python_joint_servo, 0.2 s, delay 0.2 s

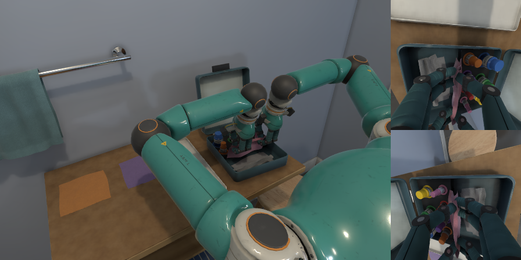R joints 126 75 -70 134 89 -93 -81, 453 -160 74, 31 -6 -95, -93 18 -32, 0, tips 0 -7 143, 12 6 145, -12 6 145. L joints 130 37 -70 109 -99 94 89, 473 -59 75, 32 -7 -94, 93 -18 33, 0, tips 0 7 143, 12 -7 145, -12 -7 145. Torso joints 268. Camera -40 427 593, 71 -45 -54, -56 -83 -5
right.servo_j([2.202, 1.303, -1.227, 2.339, 1.553, -1.631, -1.412])
right.gripper.move(0.000)
right.move_thumb(0.000, -0.007, 0.143)
right.move_index(0.012, 0.006, 0.145)
right.move_middle(-0.012, 0.006, 0.145)
left.servo_j([2.263, 0.654, -1.218, 1.907, -1.721, 1.646, 1.547])
left.gripper.move(0.000)
left.move_thumb(0.000, 0.007, 0.143)
left.move_index(0.012, -0.007, 0.145)
left.move_middle(-0.012, -0.007, 0.145)
torso.move(0.268)

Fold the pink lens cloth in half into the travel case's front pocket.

right.servo_j([2.177, 1.299, -1.230, 2.356, 1.568, -1.616, -1.389])
right.move_thumb(0.000, -0.005, 0.142)
right.move_index(0.012, 0.004, 0.144)
right.move_middle(-0.012, 0.004, 0.144)
left.servo_j([2.238, 0.650, -1.219, 1.917, -1.696, 1.645, 1.557])
left.move_thumb(0.000, 0.005, 0.142)
left.move_index(0.012, -0.005, 0.145)
left.move_middle(-0.012, -0.005, 0.144)
